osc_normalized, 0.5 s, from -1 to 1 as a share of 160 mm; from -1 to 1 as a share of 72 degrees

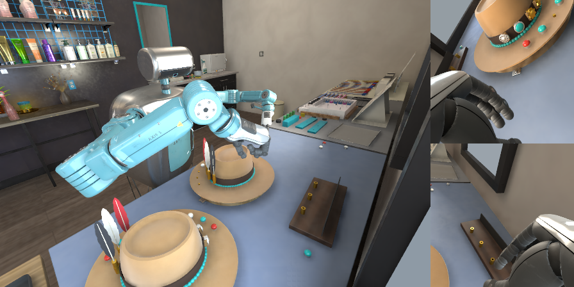R 562 -260 1062, -14 40 -91, 94 34 0, 9, tips 16 30 124, 16 64 125, 7 44 74. L 510 287 873, -1 0 -100, -22 98 0, 25, tips 15 -27 124, 24 -67 125, 6 -67 125. Base. Camera 666 -708 1320, -38 82 -44, 92 39 -6

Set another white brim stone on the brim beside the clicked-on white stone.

[0.000, 0.000, 0.000, 0.000, 0.000, 0.000, 0.81, 0.000, 0.000, 0.000, 0.000, 0.000, 0.000, 0.000, 0.000, 0.000, 0.221, 0.332, -0.028, -0.002, 0.002, 0.253, 0.48, 0.000, 0.000, 0.000, 0.000, 0.000, 0.000, 0.000, 0.000, 0.000, 0.000, 0.000, 0.000]
